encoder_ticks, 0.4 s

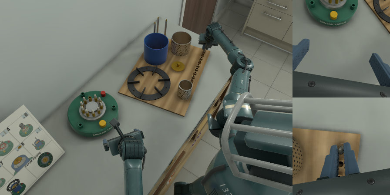R joints 112 114 -105 45 72 -69 27, 46 -877 54, -1 -35 -94, -100 4 -1, 11. L joints 103 12 -86 94 -90 57 -159, 462 -142 260, 27 -59 -76, -91 -42 0, 110. Torso joints 375. Base. Camera 358 297 1127, 2 -59 -81, -100 -6 2
3318,3341,853,2554,2868,1264,2350,11,3220,2185,1074,3115,1020,2702,243,110,375,0,0,2048

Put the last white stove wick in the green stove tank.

3306,3341,873,2561,2865,1253,2352,0,3220,2185,1074,3115,1020,2701,243,110,376,0,0,2048
